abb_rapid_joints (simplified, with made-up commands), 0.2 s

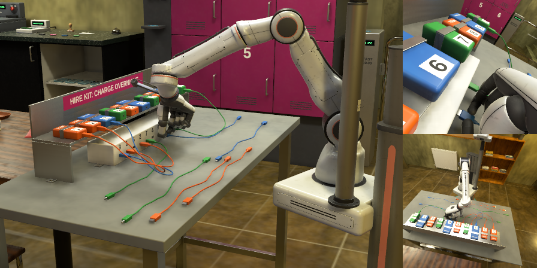R joints -39 25 94 -66 82 103, 615 255 842, 17 6 -98, 40 -91 2, 3, tips 26 49 155, 26 81 157, 9 65 88, -14 62 78, -32 60 71. Torso joints 360. Base. Camera -864 1466 1401, 70 -66 -28, -68 -73 0
MoveAbsJ [-38.9,24.6,93.9,-65.9,82.3,103.1], v10, fine, tool0;
g_MoveTo 2.6;
Set_thumb [26.0,49.3,155.1];
Set_index [25.5,81.5,157.2];
Set_middle [9.3,64.8,88.3];
Set_ring [-14.3,61.9,78.3];
Set_little [-31.6,59.8,71.2];
Set_torso [359.9];
Set_base [0.0,0.0,0.0];

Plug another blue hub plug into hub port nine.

MoveAbsJ [-38.8,25.1,93.3,-66.0,82.4,102.9], v20, fine, tool0;
g_MoveTo 0.0;
Set_thumb [27.8,61.7,149.7];
Set_index [27.5,68.9,151.0];
Set_middle [8.9,64.7,87.9];
Set_ring [-14.4,62.2,78.1];
Set_little [-31.4,60.5,70.7];
